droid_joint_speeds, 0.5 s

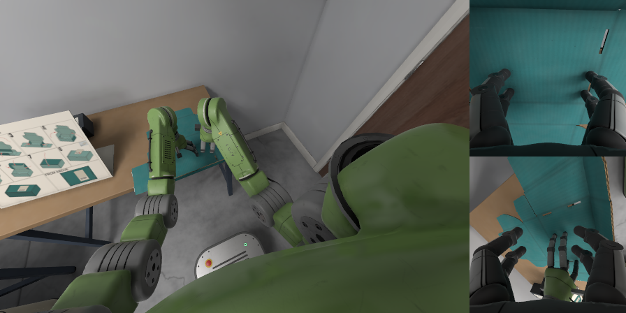R joints -12 -21 75 70 135 124 -8, 544 -102 123, 40 6 -91, -85 40 -35, 81, tips 18 -47 147, 18 49 146, -18 50 146, -18 -47 146. L joints -19 31 9 71 124 143 53, 576 31 16, 1 0 -100, -1 100 0, 120, tips 18 68 147, 18 -68 147, -18 -68 147, -18 68 147. Torso joints 655. Base. Camera 92 -28 687, 48 -22 -85, -41 -91 0

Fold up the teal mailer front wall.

[0.49, 0.95, -0.46, -0.74, 0.33, 0.42, 0.69, 0.37, 0.000, 0.000, 0.000, 0.000, 0.000, 0.000, 0.000, 0.000, 0.000, 0.000, 0.000, 0.000, 0.00, 0.00, 0.00, 0.00, 0.00, 0.00, 0.00, 0.16, 0.000, 0.000, 0.000, 0.000, 0.000, 0.000, 0.000, 0.000, 0.000, 0.000, 0.000, 0.000, 0.000, 0.000, 0.000, 0.000]
